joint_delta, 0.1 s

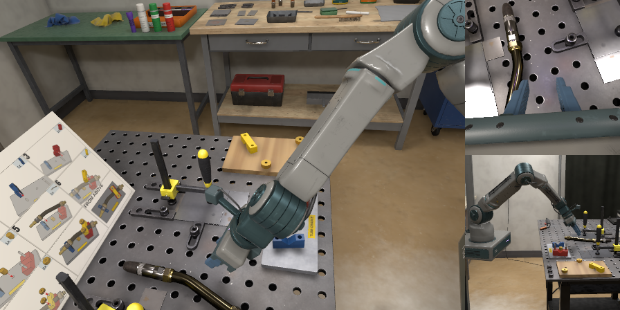R joints 18 47 57 110 83 -45 93, 630 191 77, 57 2 -82, 4 -100 1, 40. Torso joints 513. Base. Camera 391 491 626, 40 -67 -62, -89 -46 -8

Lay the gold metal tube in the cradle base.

R452545499408546494402500 B500500500
